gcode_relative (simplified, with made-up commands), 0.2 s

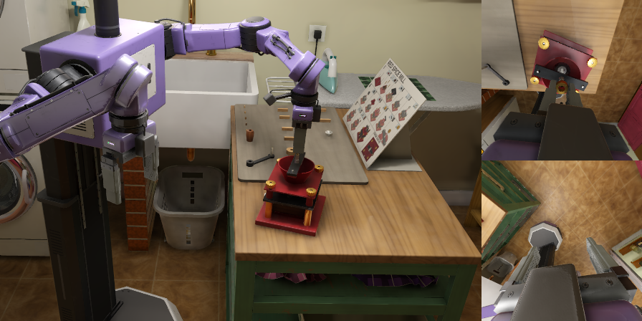R 351 -413 309, 0 0 -100, -21 -98 0, 94. L 564 69 214, 0 0 -100, 24 -97 0, 23. Base. Camera 823 -1181 851, -28 83 -48, 94 34 4

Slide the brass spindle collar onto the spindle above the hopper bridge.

T2 G91 G1 X0.2 Y-0.1 Z-14.7 A0.0 B0.0 C0.0 S0.0
